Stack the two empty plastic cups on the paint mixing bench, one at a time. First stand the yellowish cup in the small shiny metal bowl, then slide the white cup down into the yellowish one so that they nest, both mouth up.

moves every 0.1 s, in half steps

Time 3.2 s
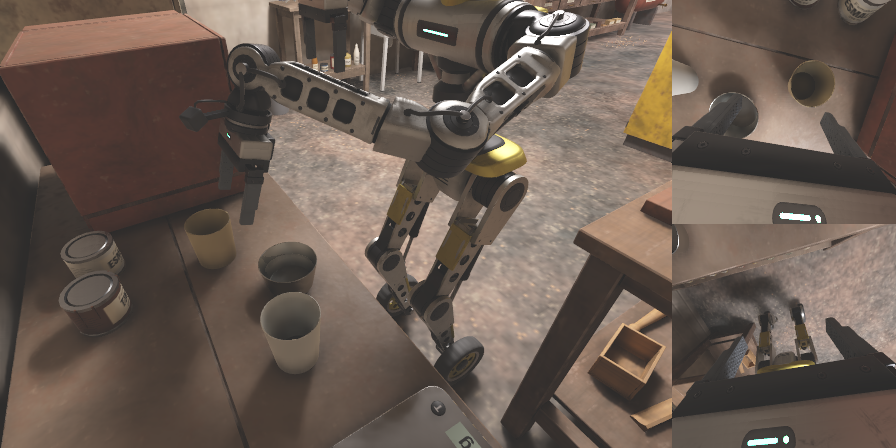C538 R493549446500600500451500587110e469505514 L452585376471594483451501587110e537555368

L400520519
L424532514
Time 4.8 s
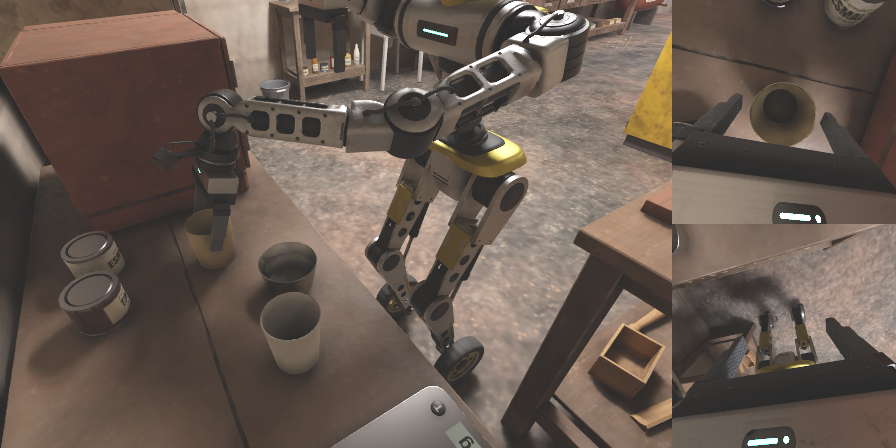C538 R493549446500600500451500587110e469505514 L438602379470594483451500587110e526555384

L500500500500500500464
hold
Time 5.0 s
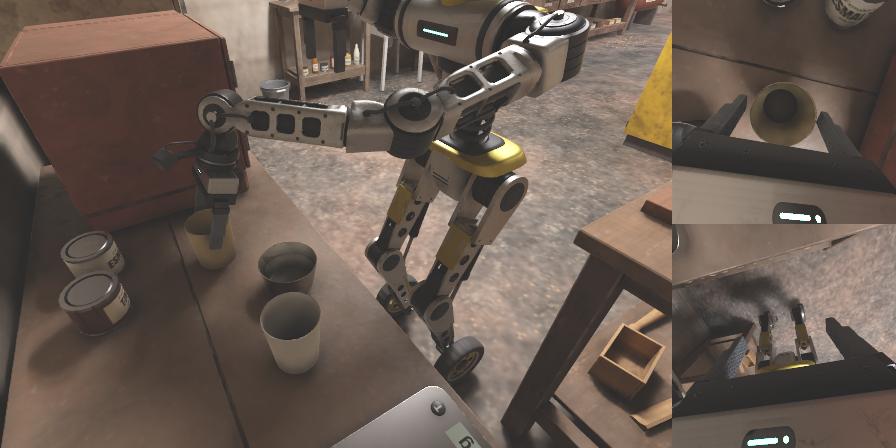C538 R493549446500600500451500587110e469505514 L438602379470594483451500587098e526556384

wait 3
L500500500500500500496
hold
hold
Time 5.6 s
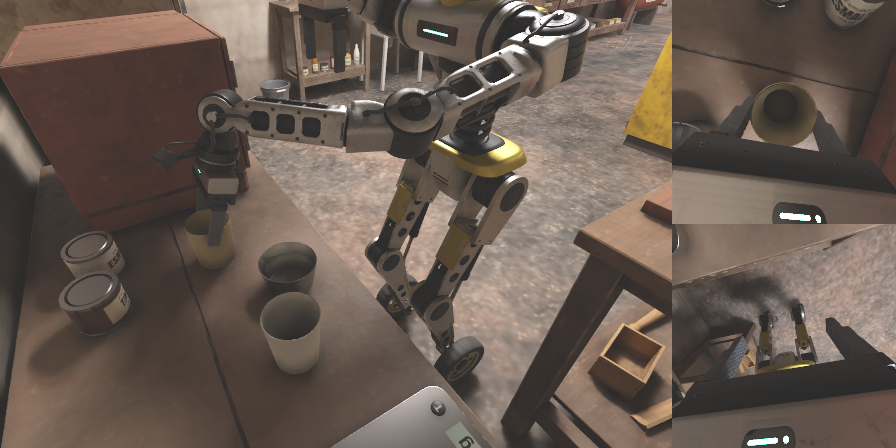C538 R493549446500600500451500587110e469505514 L438602379470594483451500587077e526556384

L500484500
L500466500
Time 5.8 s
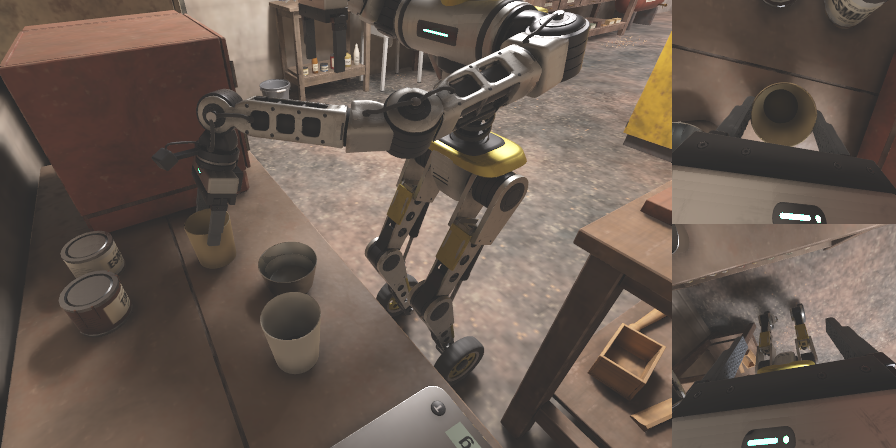C538 R493549446500600500451500587110e469505514 L438601379470594483451500587077e526555384

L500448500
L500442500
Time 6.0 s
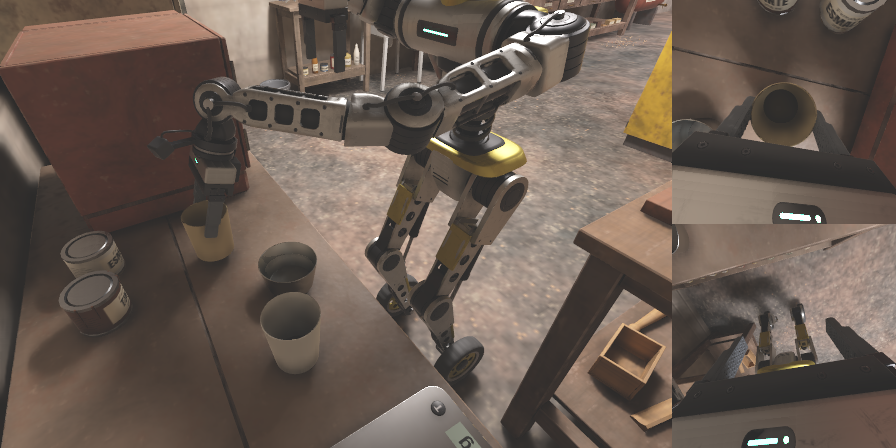C538 R493549446500600500451500587110e469505514 L438595379470594483451500587077e526553384

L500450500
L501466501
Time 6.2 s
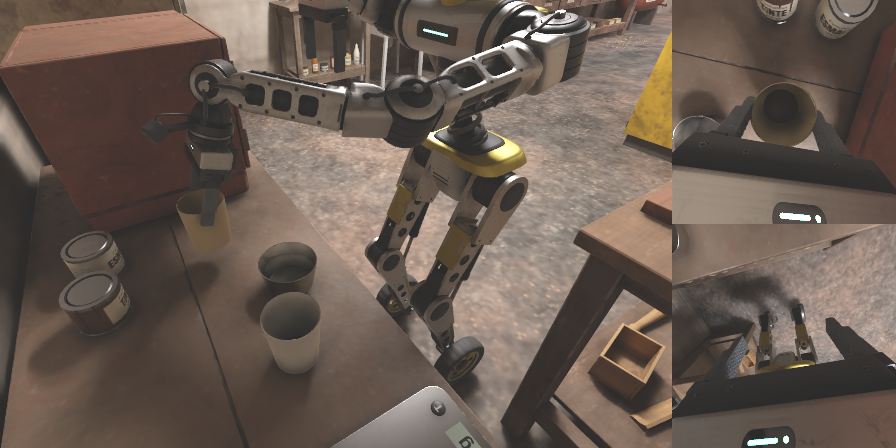C538 R493549446500600500451500587110e469505514 L438591379470594483451500587077e525550384

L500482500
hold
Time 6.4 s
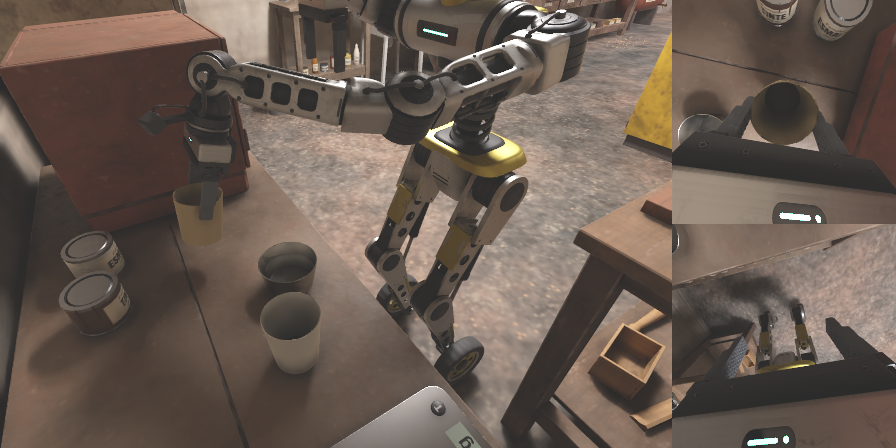C538 R493549446500600500451500587110e469505514 L438587379470594483451500587077e525549384

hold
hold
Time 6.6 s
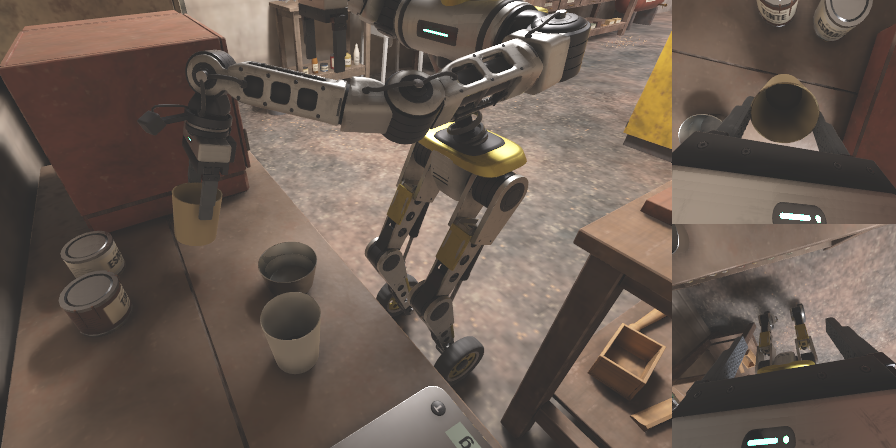C538 R493549446500600500451500587110e469505514 L438587379470594484451500587077e525549384

L514492494501500499500
L531484488503500494500
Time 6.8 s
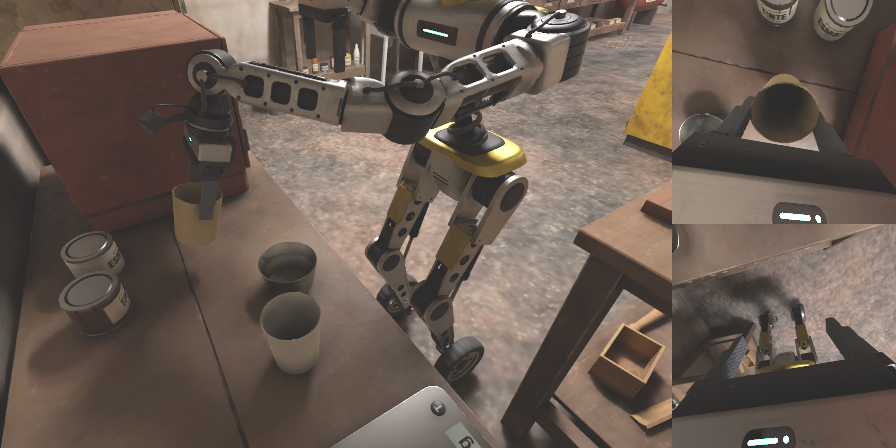C538 R492549446500600500451500587110e469505514 L439587379471594484451500587077e526549383

L557484474505500489500
L578490466509500484500
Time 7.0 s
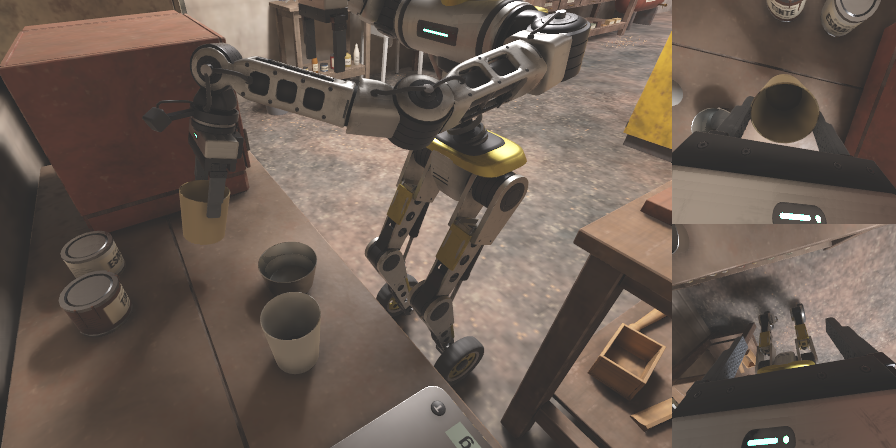C538 R493549446500600500451500587110e469505514 L444585376474595485451500587077e528550378

L592496460512500478500
L596500459513500477500
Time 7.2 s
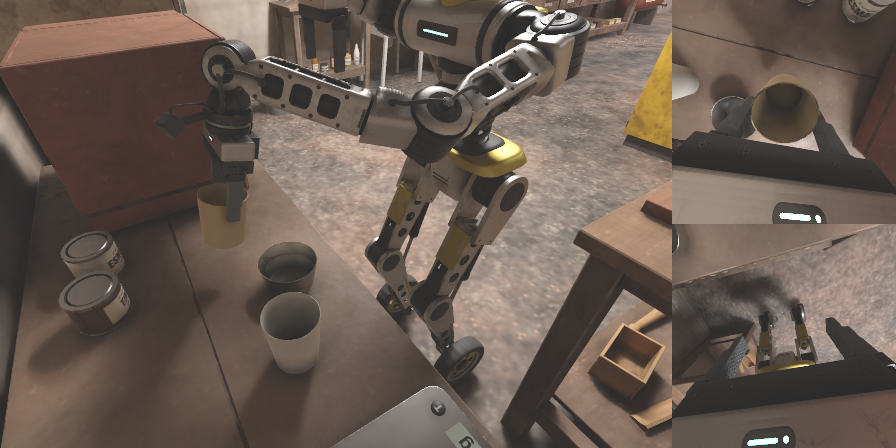C538 R493549446500600500451500587110e469505514 L451584373478597488451500587077e533552372

L598504460512500478500
L592504460511500480500e553506449
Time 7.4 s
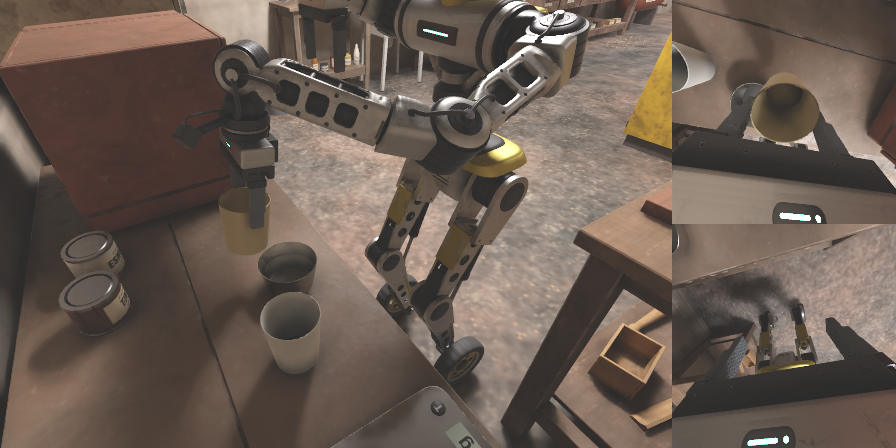C538 R493549446500600500451500587110e469505514 L464584368488599494451500587077e539554366

L574508468507500487500e551494452
L552510477503500494500e545492460
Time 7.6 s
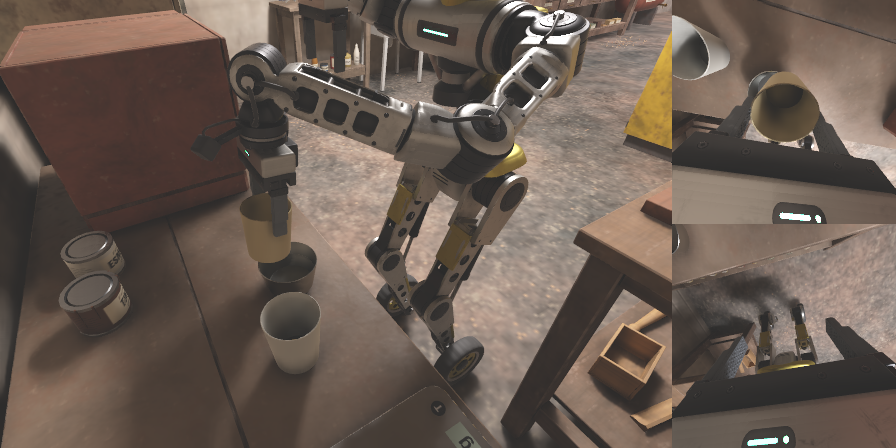C538 R493549446500600500451500587110e469505514 L471585365492600496451500587077e544553361

L528510488e526496478
L510506495e510492490
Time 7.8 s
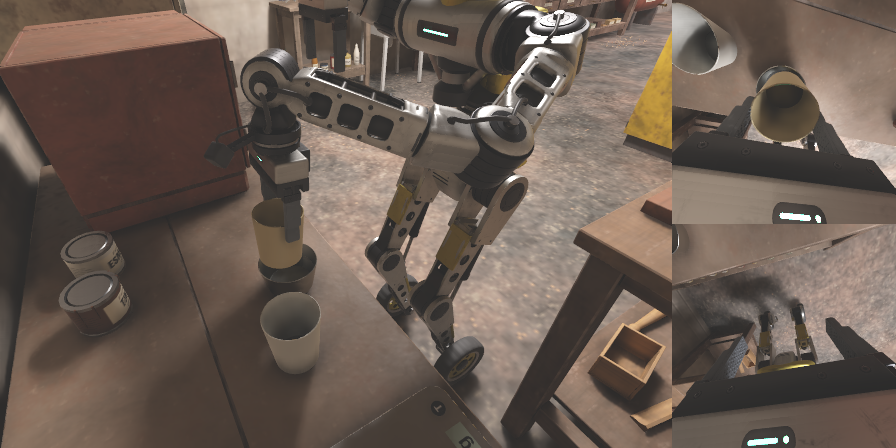C538 R493549446500600500451500587110e469505514 L476586363494600496451500587077e548553358

L501502499501500499500
hold
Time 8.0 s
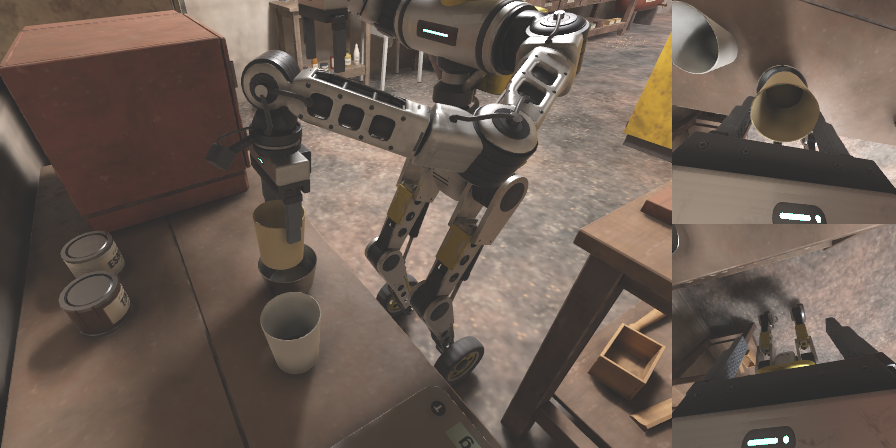C538 R493549446500600500451500587110e469505514 L476587363494600497451500587077e548552358

L500500500
hold
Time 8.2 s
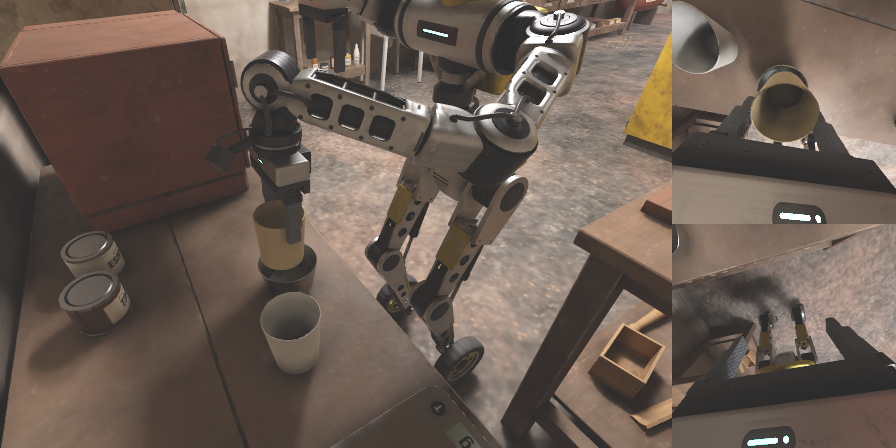C538 R493549446500600500451500587110e469505514 L476587363494600497451500587077e548552358

L500504500
L501518499501500496500
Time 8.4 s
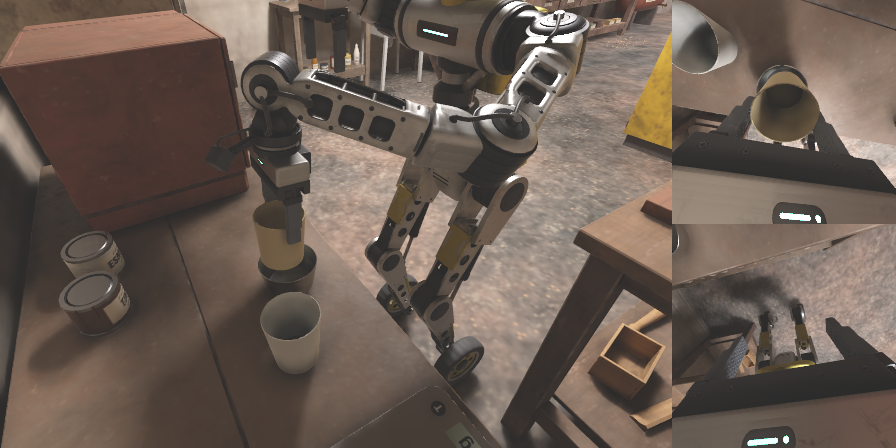C538 R493549446500600500451500587110e469505514 L476587363494600497451500587077e548552358

L503536500504500493500
L503552500504500493500
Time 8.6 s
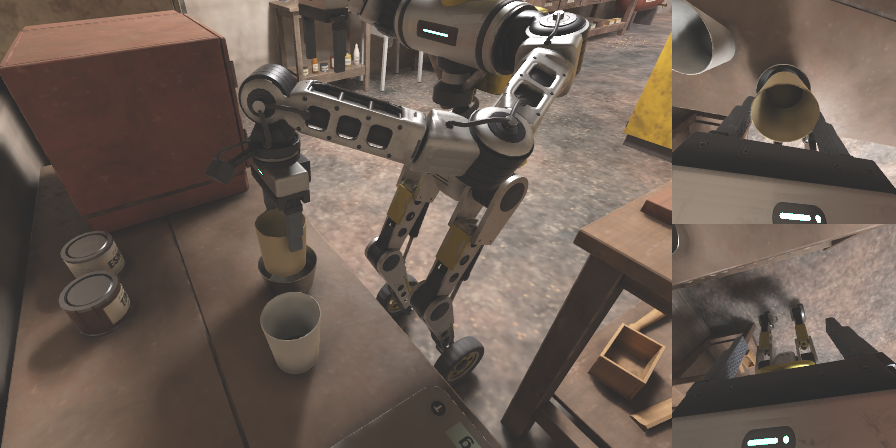C538 R493549446500600500451500587110e469505514 L476592363498600499451500587077e548554358

L501558499503500494500
L500550500
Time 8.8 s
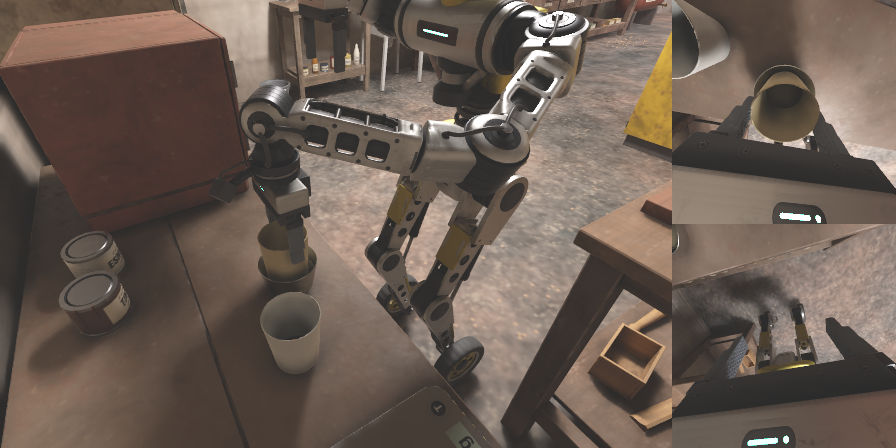C538 R493549446500600500451500587110e469505514 L476598362500600500451500587077e547556359

L500536500
L501522501
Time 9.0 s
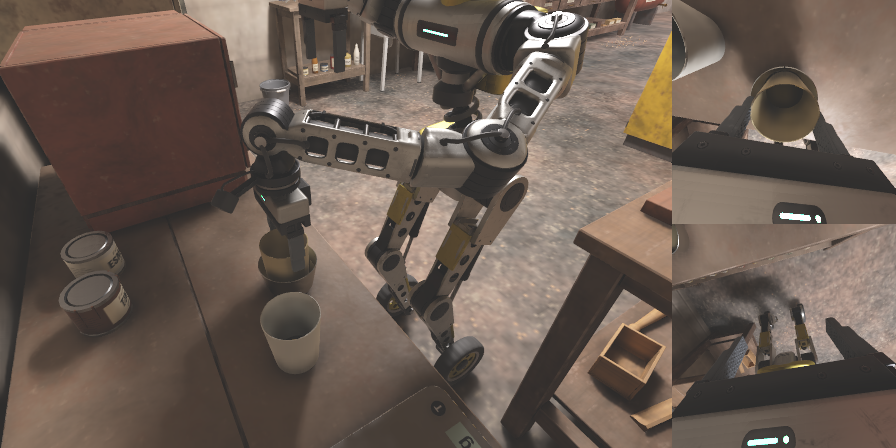C538 R493549446500600500451500587110e469505514 L477602363500600499451500587077e548558360

L500510500
L500504500
hold
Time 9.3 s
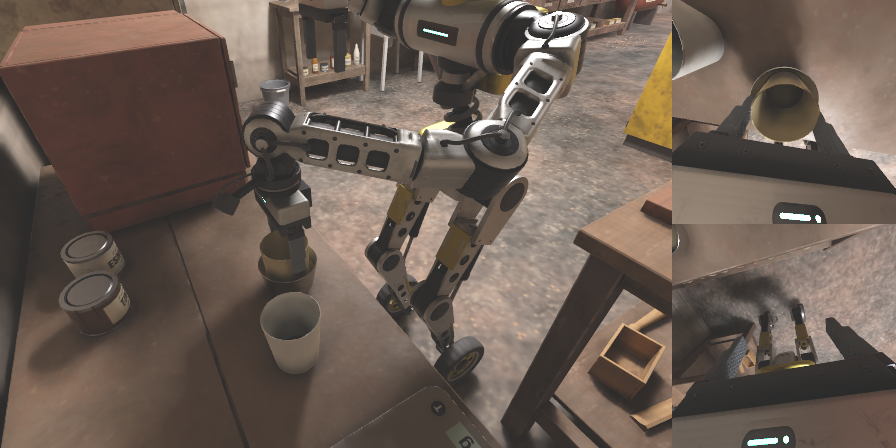C538 R493549446500600500451500587110e469505514 L477602363500600500451500587077e548559360

hold
L500504500500498500533
hold
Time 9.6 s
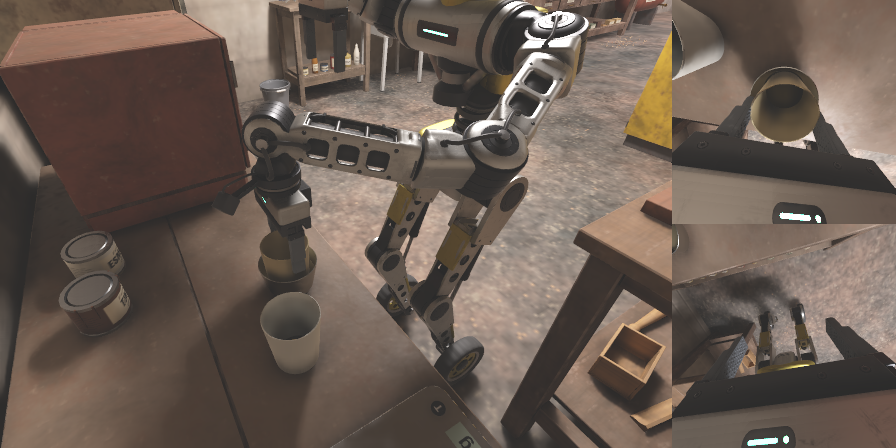C538 R493549446500600500451500587110e469505514 L477602363500600500451500587079e548559360

L500504500500500500500
hold
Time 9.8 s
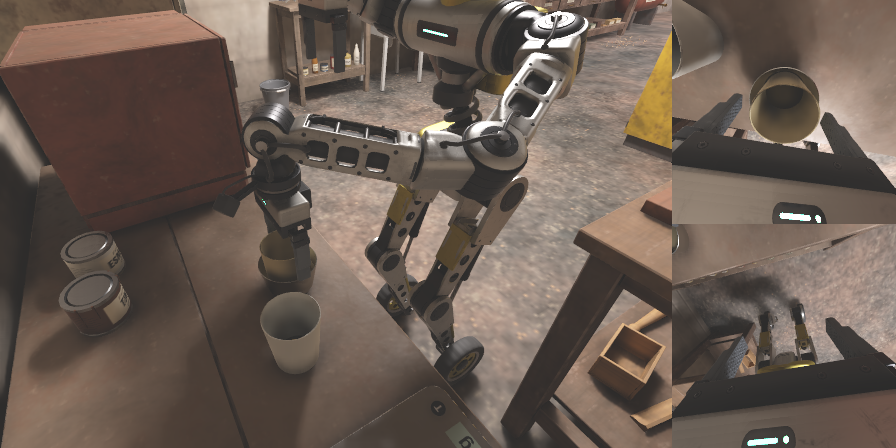C538 R493549446500600500451500587110e469505514 L477602363500600500450500587110e548559360

hold
hold
L499484499
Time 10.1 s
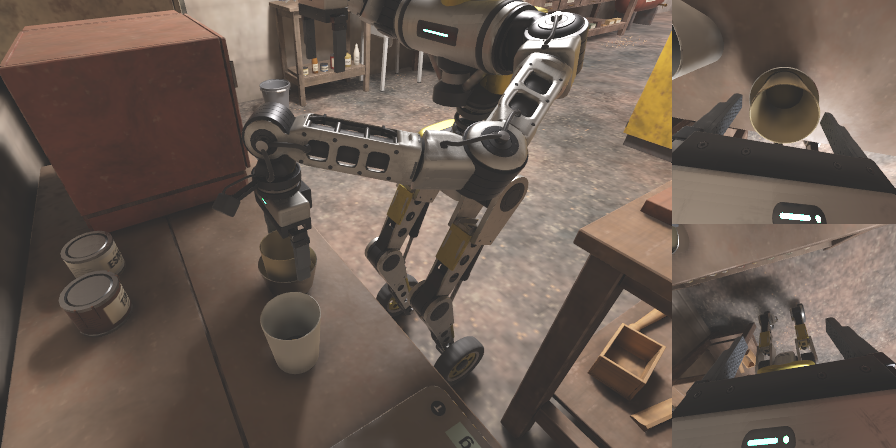C538 R493549446500600500451500587110e469505514 L477602363500600500451500587110e548559360

L501464496
L502440486
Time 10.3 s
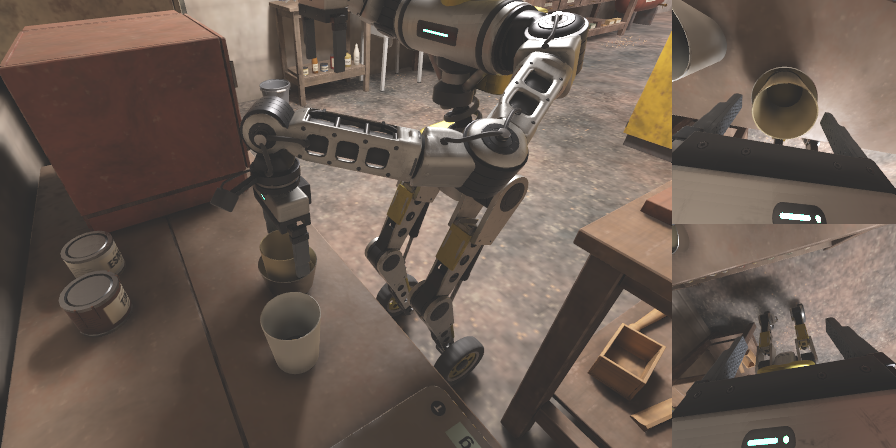C538 R493549446500600500451500587110e469505514 L476599362499600500451500587110e548557359

L505430472
L508436447
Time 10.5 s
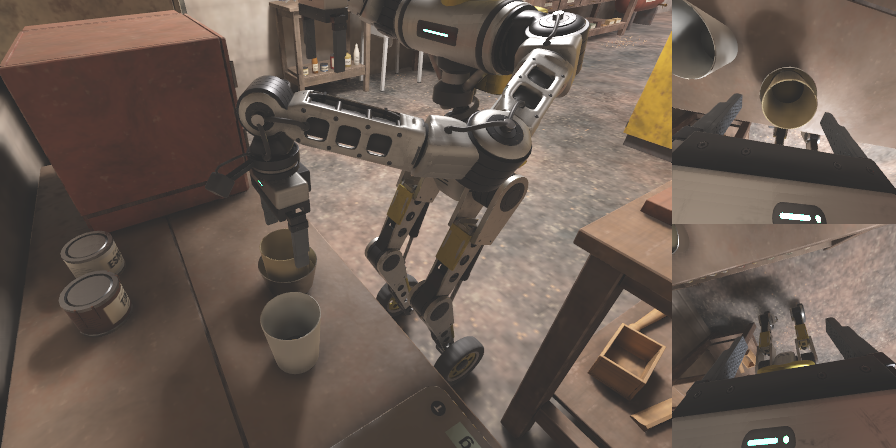C538 R493549446500600500451500587110e469505514 L477591359499600500451500587110e547554358

L512450426
L513472410
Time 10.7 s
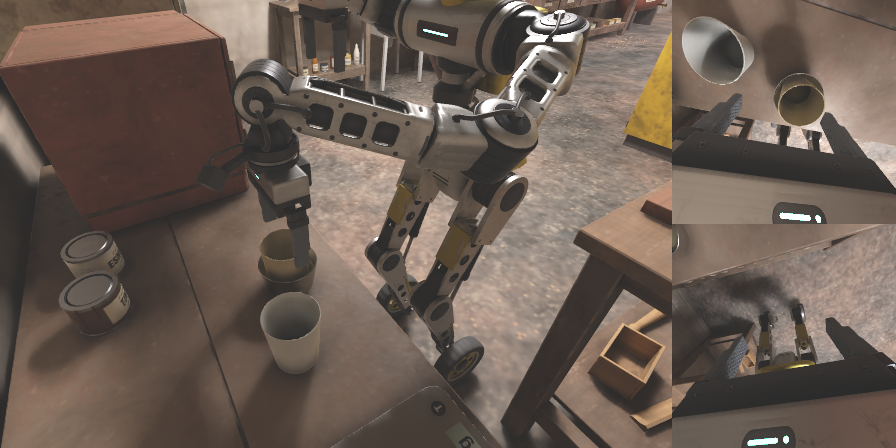C538 R493549446500600500451500587110e469505514 L478587354500600500451500587110e548550357

L512490405
L515506405
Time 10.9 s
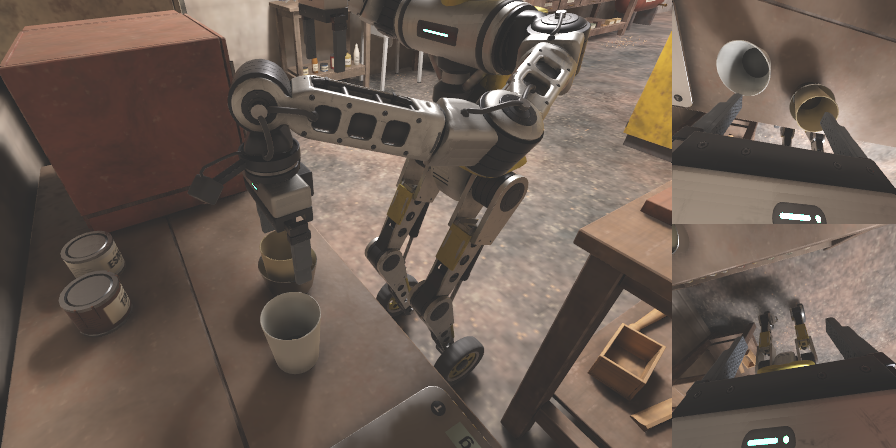C538 R493549446500600500451500587110e469505514 L480584342500600500451500587110e548547357

L514516412
L509528435
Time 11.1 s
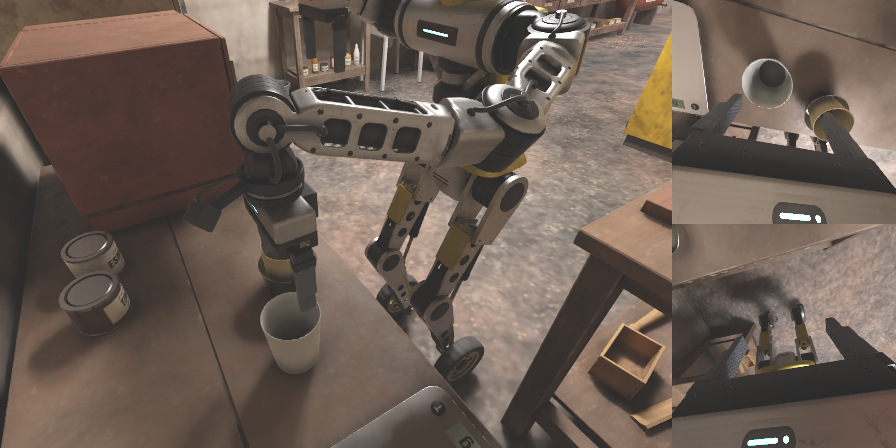C538 R493549446500600500451500587110e469505514 L481585334500600500451500587110e548546357

L506534459
L502526480
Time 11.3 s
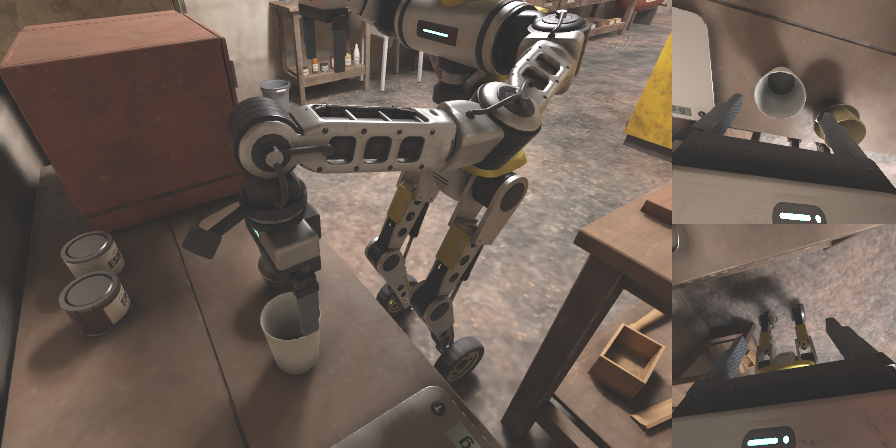C538 R493549446500600500451500587110e469505514 L482589327500600500451500587110e547546357

L498514493
hold
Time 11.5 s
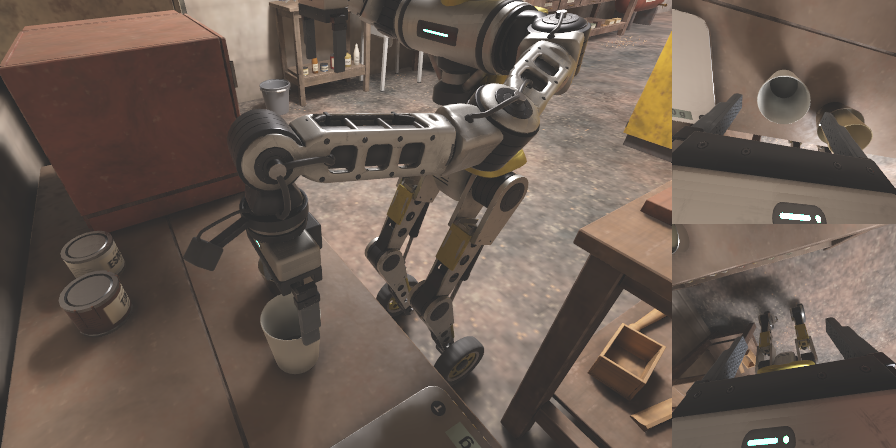C538 R493549446500600500451500587110e469505514 L482591326500600500451500587110e547546358

hold
hold
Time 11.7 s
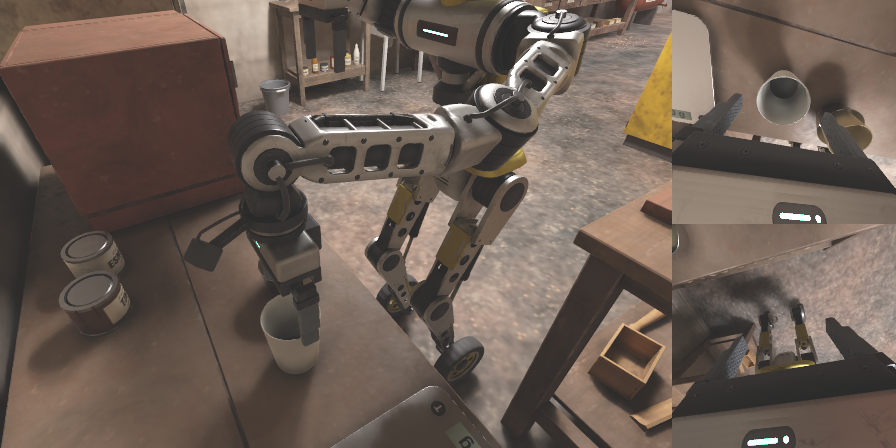C538 R493549446500600500451500587110e469505514 L482591326500600500451500587110e546546358

hold
L501512501
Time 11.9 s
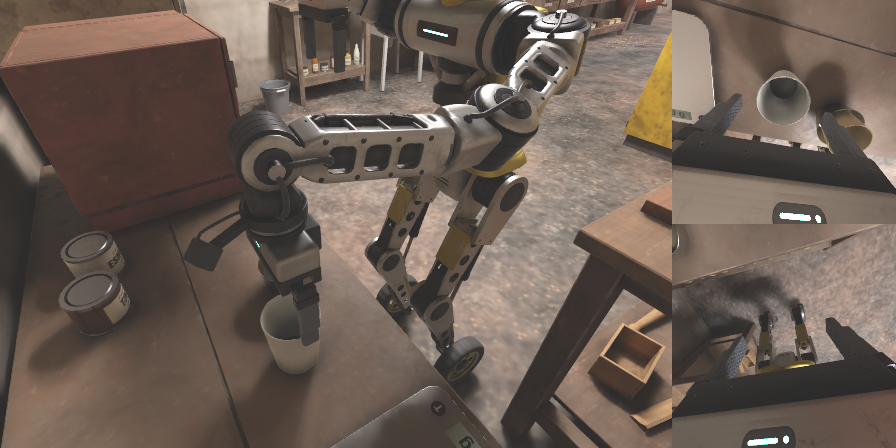C538 R493549446500600500451500587110e469505514 L482591326500600500451500587110e546546358

L501526501
L500534500
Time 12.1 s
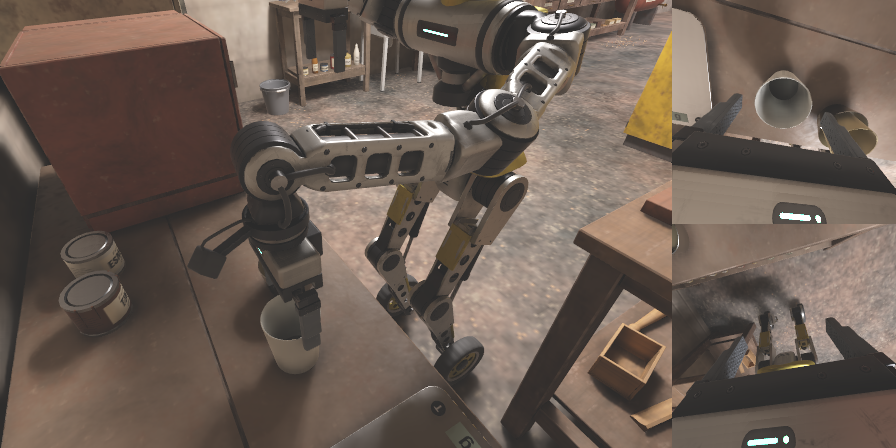C538 R493549446500600500451500587110e469505514 L482595327500600500451500587110e547548358

L499534499
L500526500
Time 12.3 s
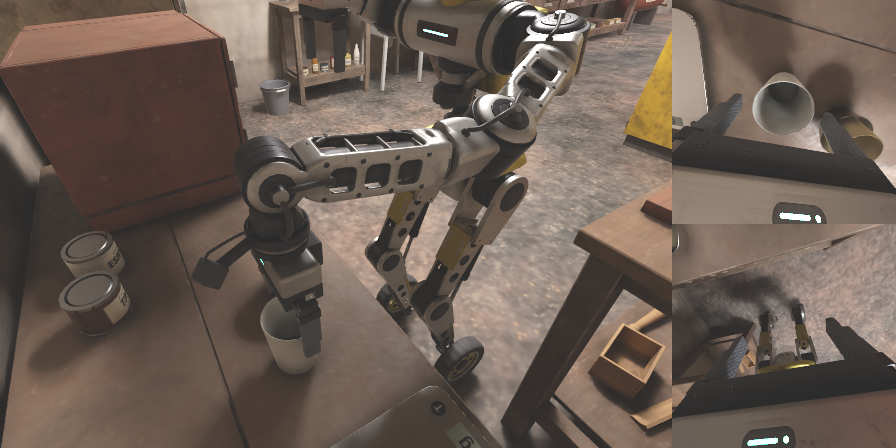C538 R493549446500600500451500587110e469505514 L482597327500600500451500587110e547549358

L500512500
L500504500
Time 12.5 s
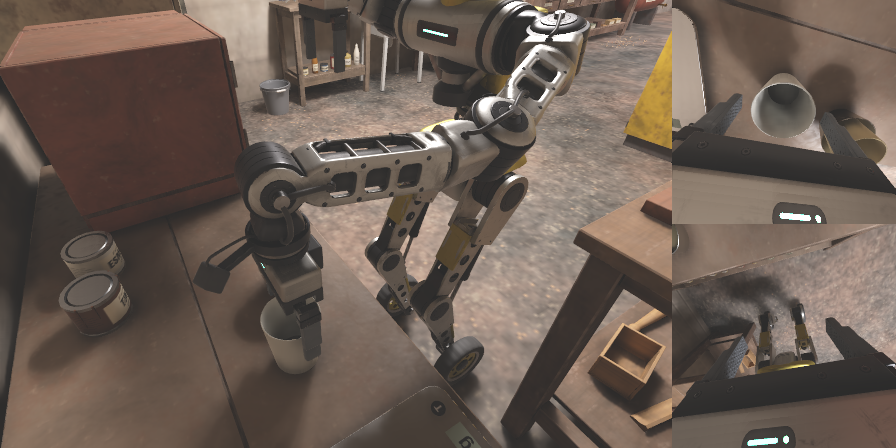C538 R493549446500600500451500587110e469505514 L482599327500600500451500587110e547550358

hold
L500500500500500500464
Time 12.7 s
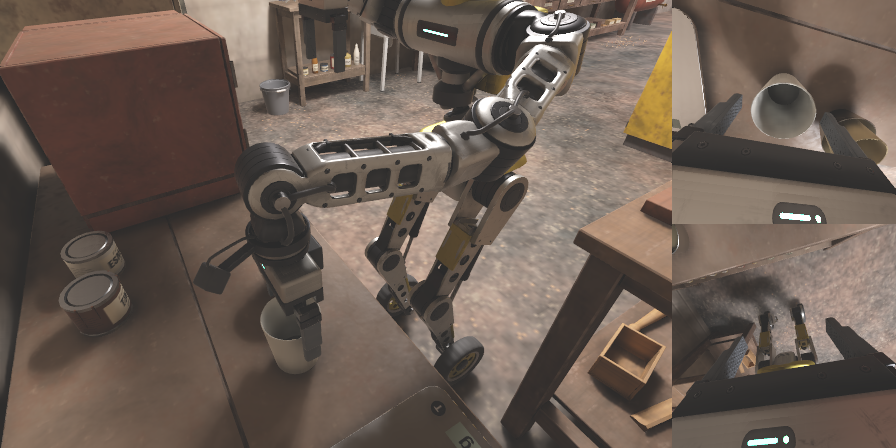C538 R493549446500600500451500587110e469505514 L482599326500600500451500587110e547550358

hold
hold
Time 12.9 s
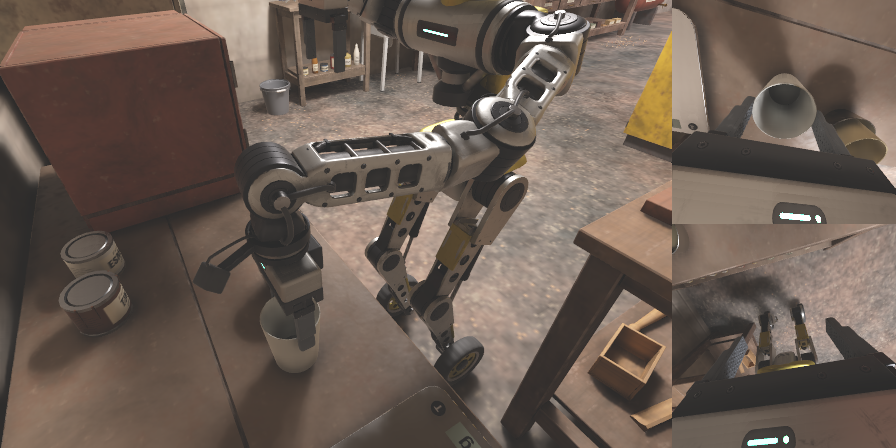C538 R493549446500600500451500587110e469505514 L482599327499600500451500587078e547550358

hold
hold
L500500500500500500496
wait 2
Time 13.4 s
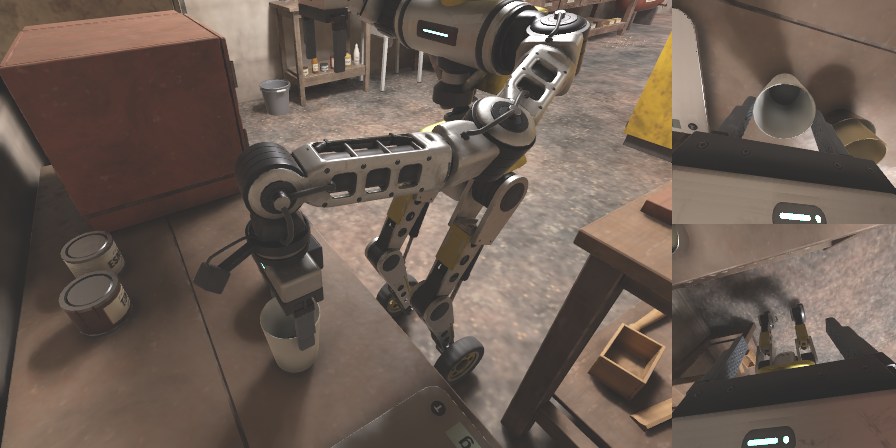C538 R493549446500600500451500587110e469505514 L482599326499600500451500587076e547550358

L500484500e500488497
L500466500e501478496
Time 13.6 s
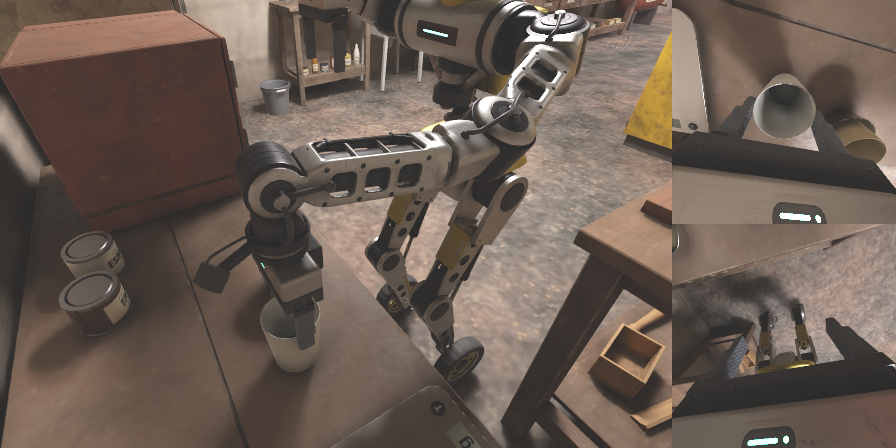C538 R493549446500600500451500587110e469505514 L482598327500600500451500587076e547549358

L500442500
L501430501
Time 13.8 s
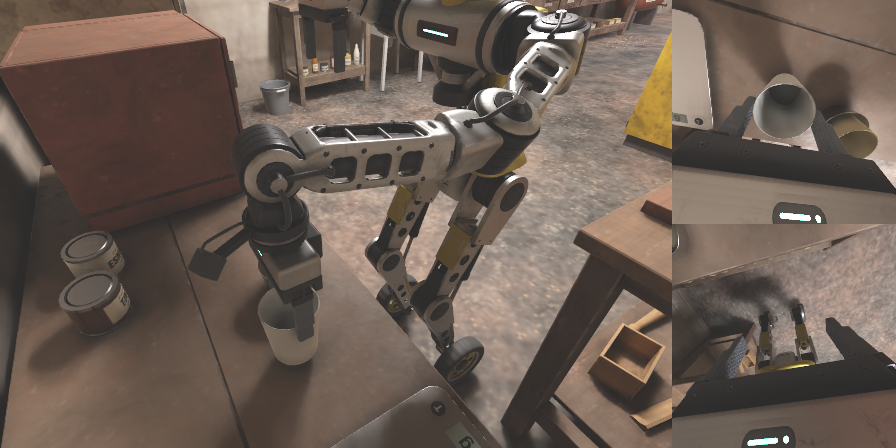C538 R493549446500600500451500587110e469505514 L482593327499600499451500587076e547546357

L500422500
L500426500
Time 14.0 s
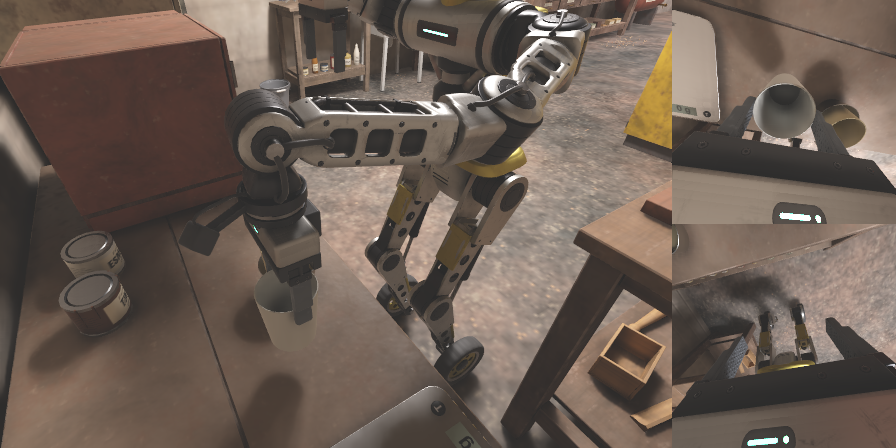C538 R493549446500600500451500587110e469505514 L482584327499600500451500587076e546542357

L500442500
L500462500
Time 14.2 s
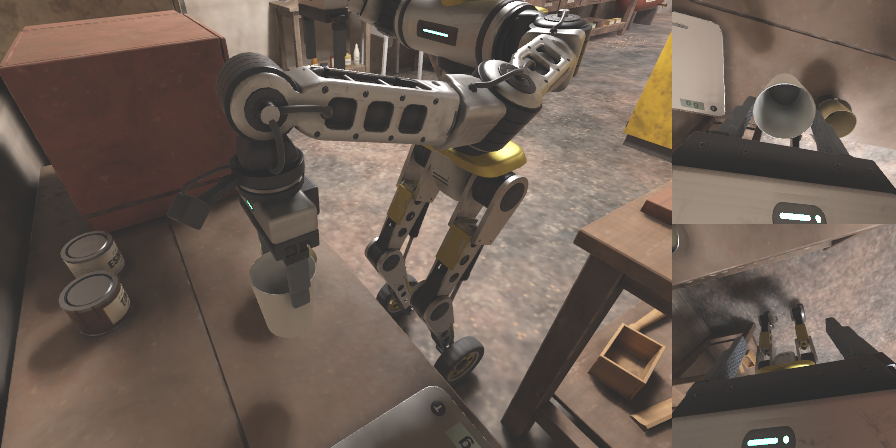C538 R493549446500600500451500587110e469505514 L482578327499600500451500587076e545539358

L500482500
hold
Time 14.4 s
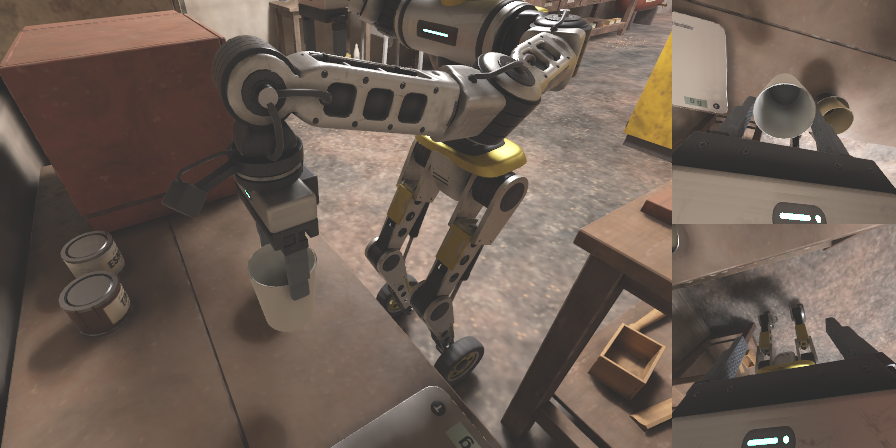C538 R493549446500600500451500587110e469505514 L482575327499600500451500587076e545537358

L500500500
hold
L499498501
